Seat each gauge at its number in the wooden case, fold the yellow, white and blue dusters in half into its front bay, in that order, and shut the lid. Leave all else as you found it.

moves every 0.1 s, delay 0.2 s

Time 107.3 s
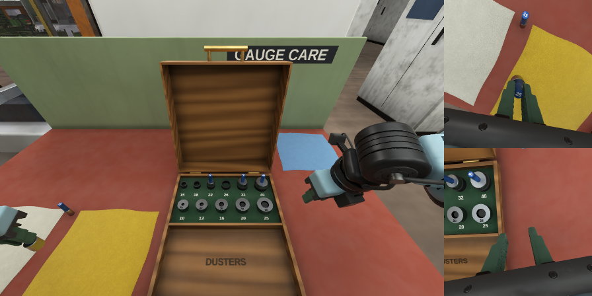C541 R562594308496596526598499517034e636538266 L394602290496599517598501520012e357543217 E500541

L536500529500501499500
L539499526
L541499523500503500500
L543499521500505500500e517514546
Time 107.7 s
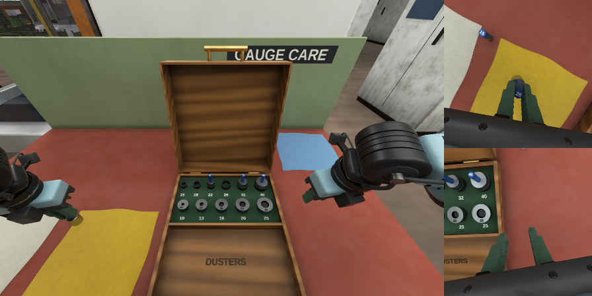C541 R562594308496596526598499517034e636538266 L409602304497599517598500520012e360552240 E500541

L544499517500506500500e520510544
L545499514501505500500e523510542
L546499512501505500500e525510540
L546498511500505499500e528508539
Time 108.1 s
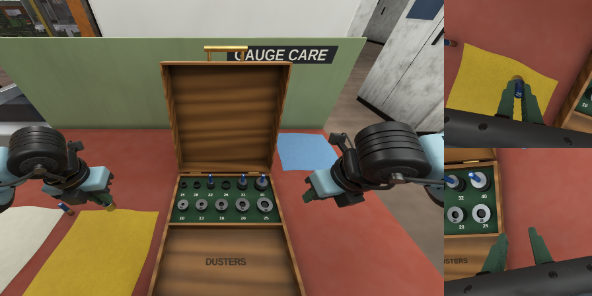C541 R562594308496596526598499517034e636538266 L428602312497599517599500513012e369558260 E500541

L546498510500505499500e530507537
L546499509500505500500e533506535
L546498510500505500500
L546498510500505500500
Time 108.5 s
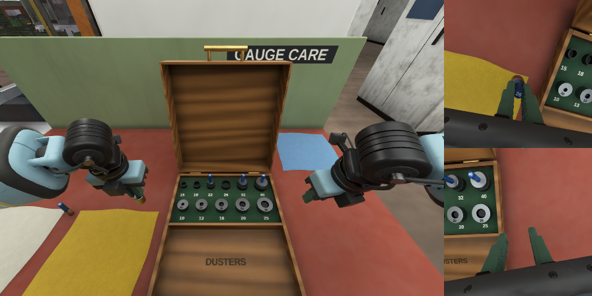C541 R562594308496597526598499517034e636538266 L448601317499599517600500505012e382561276 E500541

L546499509500505500500
L546498509500505499500
L546498511501505499500
L546499513501505500500
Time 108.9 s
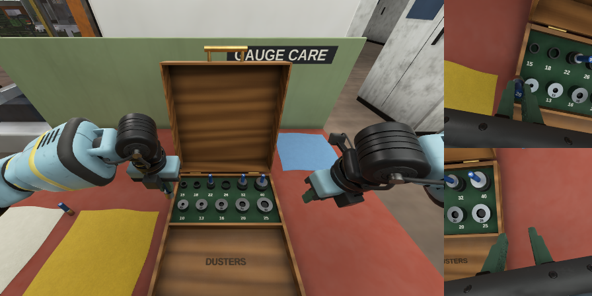C541 R562594308496597526598499517034e636538266 L468601322500599517600500498012e399563289 E500541

L545499515500504500500
L543499517
L541499520
L539501522501501500500
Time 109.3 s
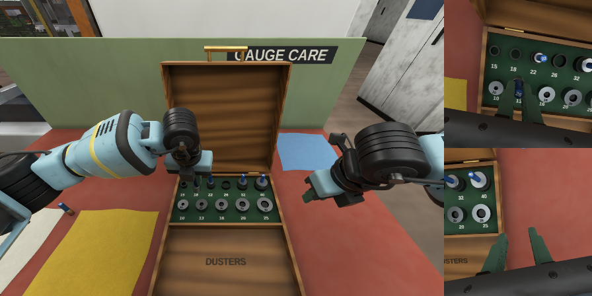C541 R562594308496596526598499517034e636538266 L488600328501599517600500492012e417562297 E500541

L534506521
L527512518
L514515512
L504514505
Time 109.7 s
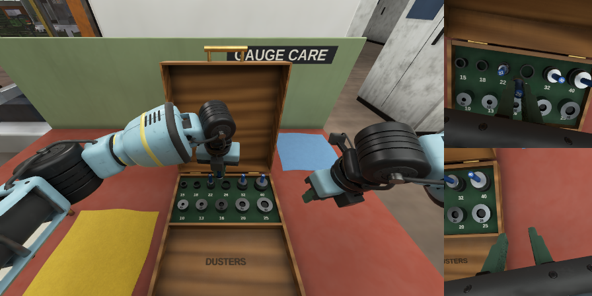C541 R562594308496596526598499517034e635538266 L504602337501599517600501491012e433561301 E500541

L499509501
L499504500
hold
hold
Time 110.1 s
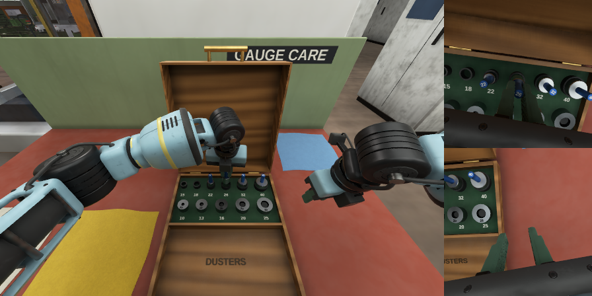C541 R562594308496596526598499517034e636538266 L507607339501598517600500491012e435563300 E500541

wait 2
L500501500
L500502500
L500503501
L500504501
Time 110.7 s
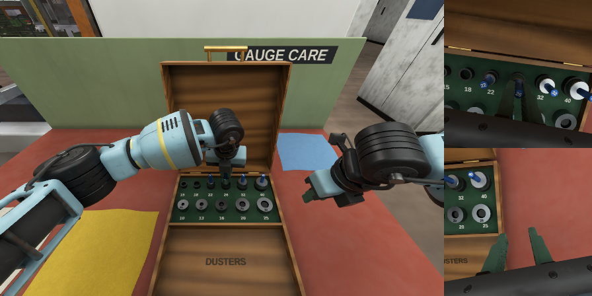C541 R562594308496596526598499517034e636538266 L507608339501598517600500491012e435563300 E500541

L500505500
L500505499
L500505500
L500506500
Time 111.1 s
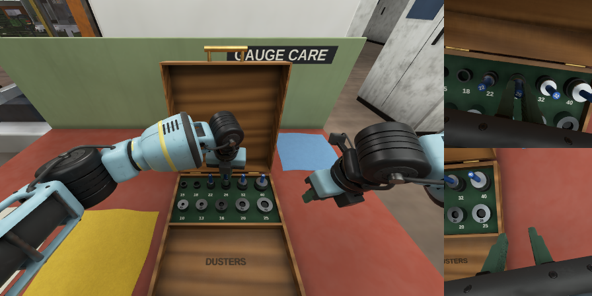C541 R562594308496596526598499517034e636538266 L507610339501598517600500491012e435564300 E500541

L500500500
hold
hold
hold
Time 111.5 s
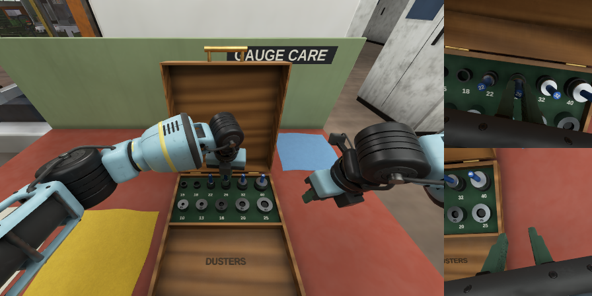C541 R562594308496597526598499517034e636538266 L507610339501598517600500491012e435564300 E500541

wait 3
L501499499
L501500498
L501501498
L500503499
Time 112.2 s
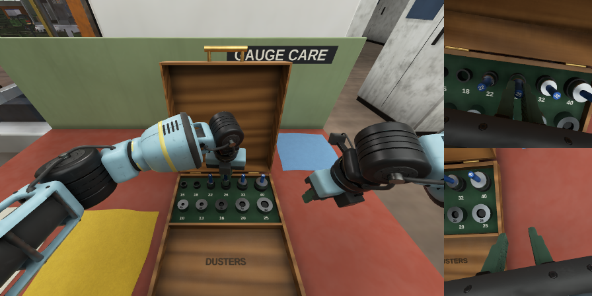C541 R562594308496596526598499517034e636538266 L507610339501598517600500491012e435564300 E500541

L500505500
L500506500
L500505500
L500505500
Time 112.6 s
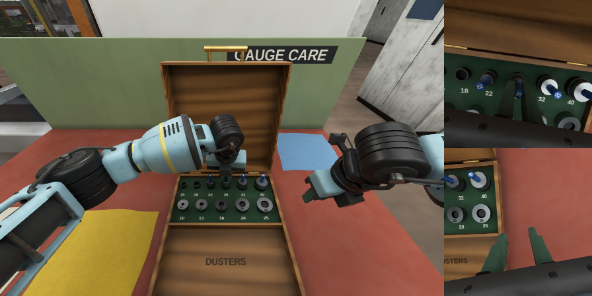C541 R562594308496596526598499517034e636538266 L507612339501598517600500491012e435565300 E500541

L500505500
L500504500
L500504500
L500500500
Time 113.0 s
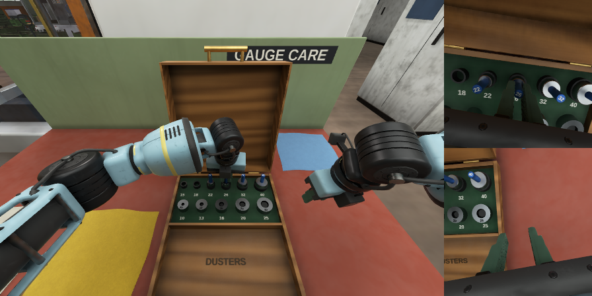C541 R562594308496596526598499517034e636538266 L507613339501598518600500491012e435566300 E500541

hold
hold
hold
hold
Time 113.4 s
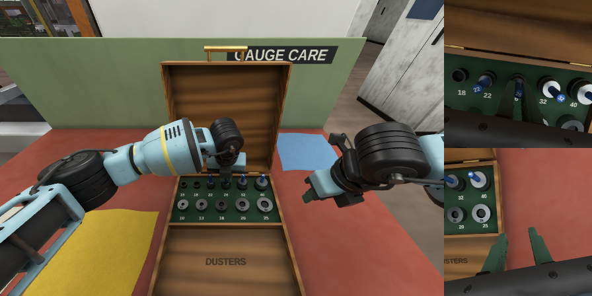C541 R562594308496596526598499517034e636538266 L507613339501598517600500491012e435566300 E500541

hold
L500500500500500500514
hold
hold
hold
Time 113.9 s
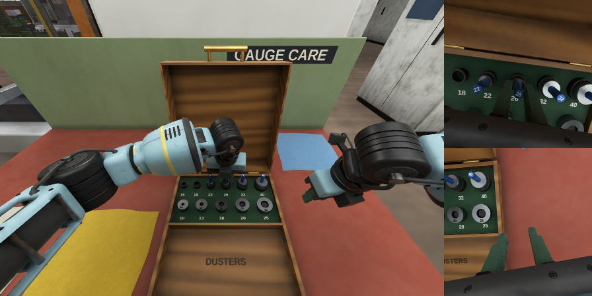C541 R562594308496596526598499517034e636538266 L507613339501598517600500491026e435566300 E500541

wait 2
L500490498
L498480495500500500504
L491471492500499500500
L481470490500498500500
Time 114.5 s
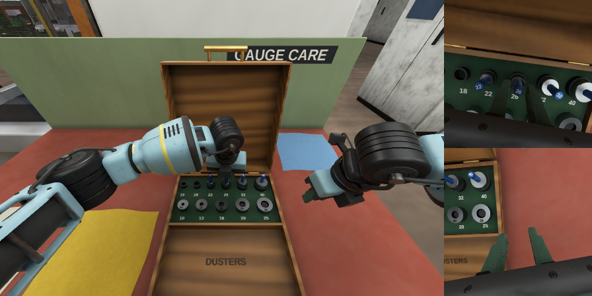C541 R562594308496596526598499517034e636538266 L507609337501598518600500491030e434564300 E500541

L468480491500497500500
L458493492500497500500
L454500492500497500500
L453501492500497500500
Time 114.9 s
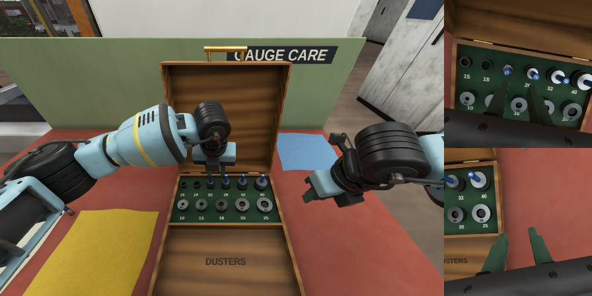C541 R562594308496596526598499517034e636538266 L494601334501598518600500495030e421560299 E500541

L454501493501497500500
L454501493501497500500
L454501492500497501500
L454501492500497501500
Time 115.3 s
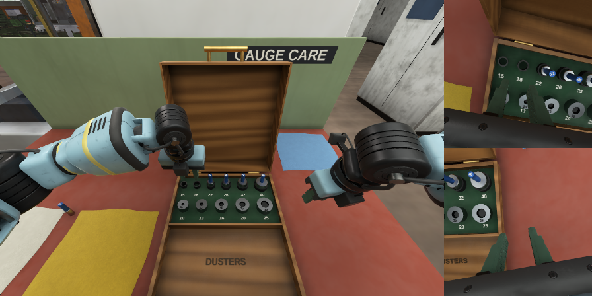C541 R562594308496596526598499517034e636538266 L473601330501598520600500499030e402561291 E500541

L454501493501497500500
L453501493501496500503
L453501492501496500500
L454501492501497500500
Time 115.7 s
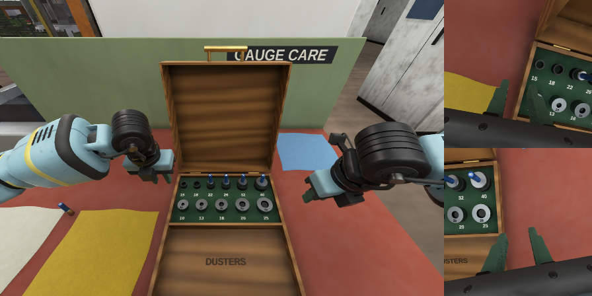C541 R562594308496596526598499517034e636538266 L453601327499598521600500504033e386560280 E500541

L454500493501497501500
L453501493500497501500
L454501493500497500500
L453501493501497500500
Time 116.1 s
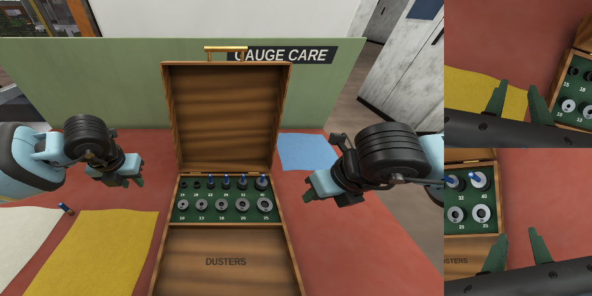C541 R562594308496596526598499517034e636538266 L433602323498598522600500509033e372558265 E500541

L453501492501497500500
L454501492501496500500
L454500493501496501500
L453500493501497501500
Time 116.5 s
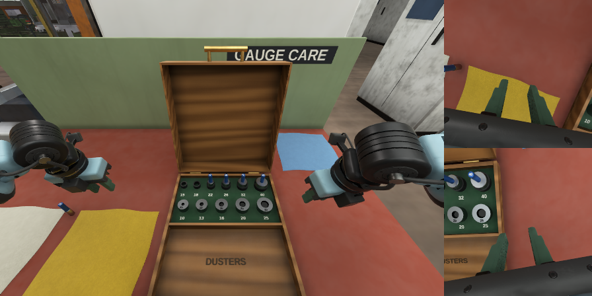C541 R562594308496596526598499517034e636538266 L412602320497597523599500514033e363554249 E500541

L453500493501497500500
L454503492501497500500
L458511493501497501500
L465520494
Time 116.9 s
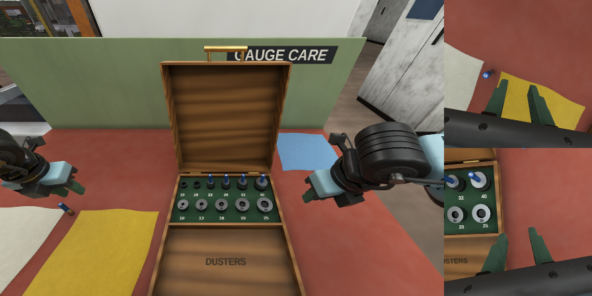C541 R562594308496596526598499517034e636538266 L392603317496597524598500519033e359550234 E500541

L478530497500499500500
L490535499500499500500
L497529500
L499519499
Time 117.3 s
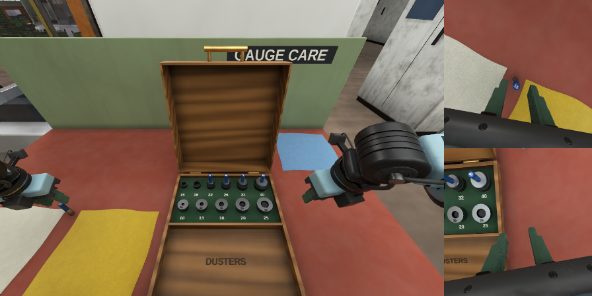C541 R562594308496596526598499517034e636538266 L381615315495597525598500521033e358550230 E500541

L500509499
L500504500
hold
hold
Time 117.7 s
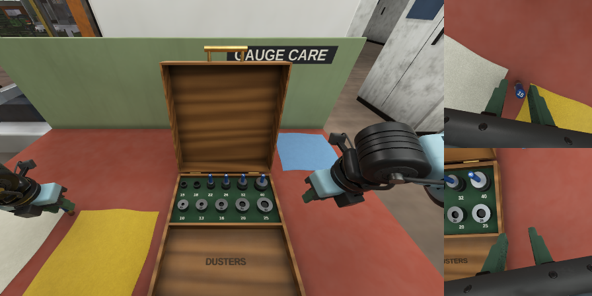C541 R562594308496596526598499517034e636538266 L381620315495597525598500521033e358551230 E500541

hold
L501499500500500500495
L502499500500500500467
L502500501
hold
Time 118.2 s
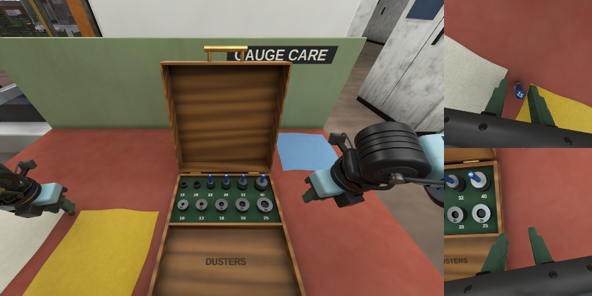C541 R562594308496596526598499517034e636538266 L381620315495597525598500521026e358551230 E500541

hold
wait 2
L500490500
L501479500
L503467501
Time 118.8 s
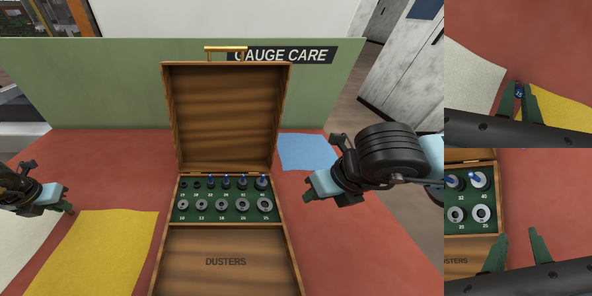C541 R562594308496596526598499517034e636538266 L382620315495597524598500521012e358551230 E500541

L508461502
L521469506500502500500
L535483509500504500500
L543493511500505500500e506506528
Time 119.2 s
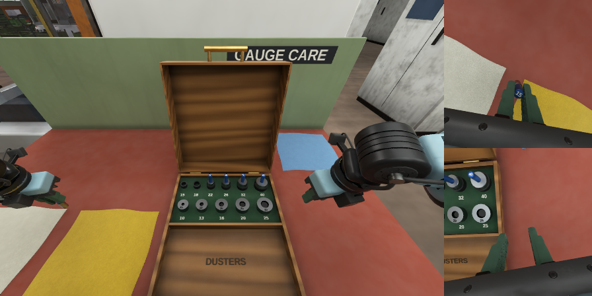C541 R562594308496596526598499517034e636538266 L384605316495597525598500521012e358549232 E500541

L546498511500504500500e508507531
L546499511500504500500
L546500510500505499500
L545500511500505499500
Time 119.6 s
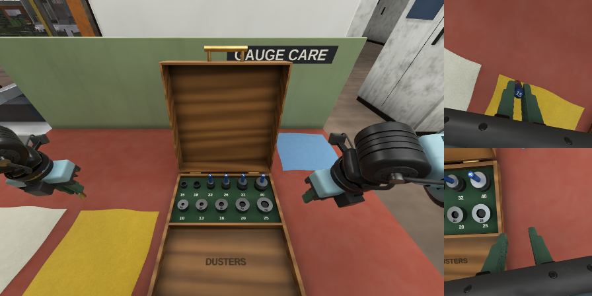C541 R562594308496596526598499517034e636538266 L403602320496597525599501514012e362553245 E500541

L545500511500505500500
L546500511500504500500
L546499510500504500500
L545499510500505500500
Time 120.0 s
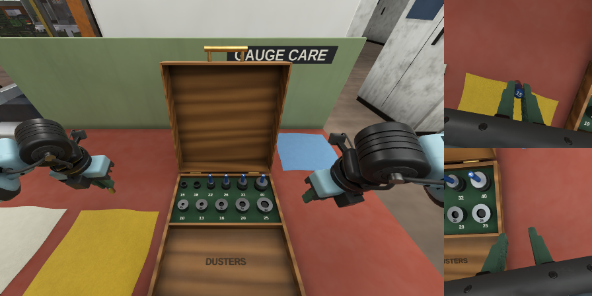C541 R562594308496596526598499517034e636538266 L423602325498597526600500507012e369558260 E500541

L545499511500505499500
L545500511500504499500
L545500511500504500500e530502531
L546499510500505500500
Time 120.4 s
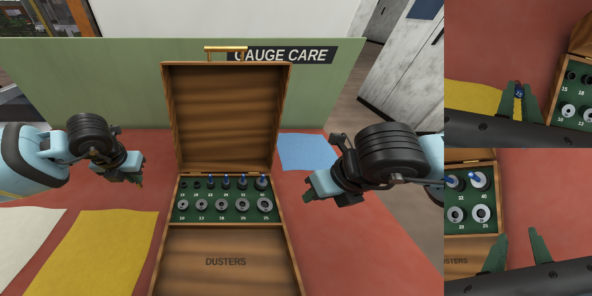C541 R562594308496596526598499517034e636538266 L443602330500597525600500500012e381561275 E500541

L545500511501505500500
L539506511501504500500
L531511511500503500500
L518514509
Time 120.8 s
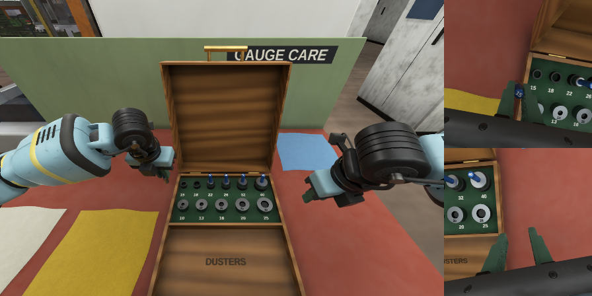C541 R562594308496596526598499517034e636538266 L462602335502597526600500493012e395562287 E500541

L507513506
L501508503
L500503501
hold
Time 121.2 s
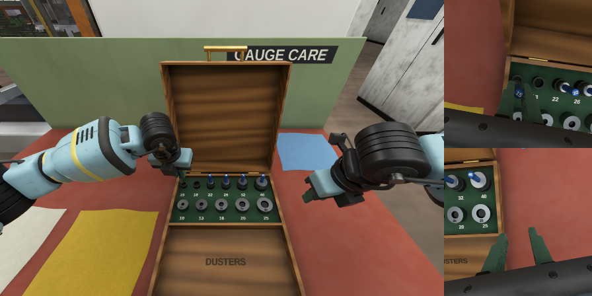C541 R562594308496596526598499517034e636538266 L469608338502597525600500491012e400565289 E500541

hold
hold
L500501500
hold
L501503501
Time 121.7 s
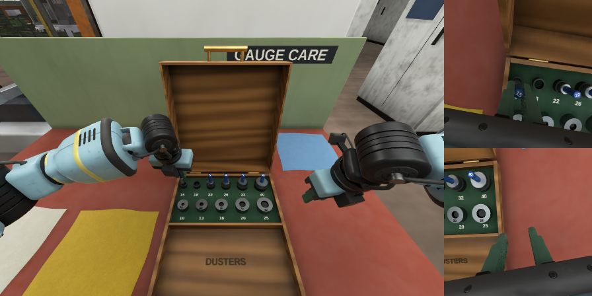C541 R562594308496596526598499517034e636538266 L469608338502597525600500491012e400565289 E500541

L501504501
L501505500
L500505500
L500505500
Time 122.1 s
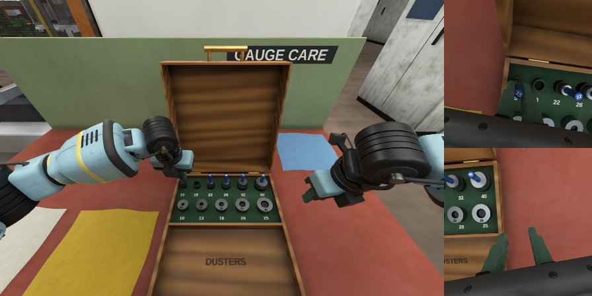C541 R562594308496596526598499517034e636538266 L470610339502597525600500491012e400565289 E500541

L500505500
L500505500
L500505500
L500505500
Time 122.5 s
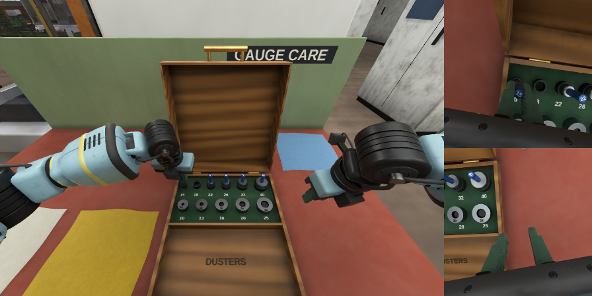C541 R562594308496596526598499517034e636538266 L470612339502597525600500491012e400566289 E500541

L500505500
L500504500
L500504500
L500504500
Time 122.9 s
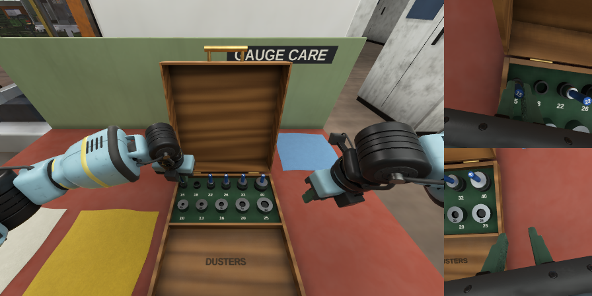C541 R562594308496596526598499517034e636538266 L470614339502597525600500491012e400567289 E500541

L500500500
hold
hold
hold
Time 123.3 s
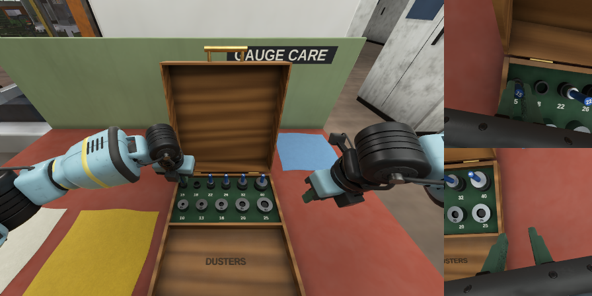C541 R562594308496597526598499517034e636538266 L470614339502597525600500491012e400567289 E500541

hold
hold
L500500500500500500514
hold
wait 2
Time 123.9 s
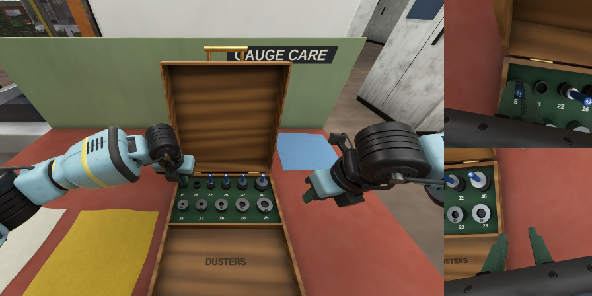C541 R562594308496596526598499517034e636538266 L470614339502597525600500491023e400567289 E500541

hold
hold
L500491498
L499480495500500500504
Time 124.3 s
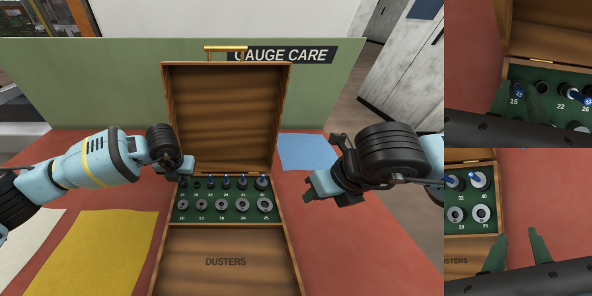C541 R562594308496596526598499517034e636538266 L470614339502597525600500491026e400568289 E500541

L496473492500498500500
L492472490500496499500
L491479491499491499500
L490489493498486498503
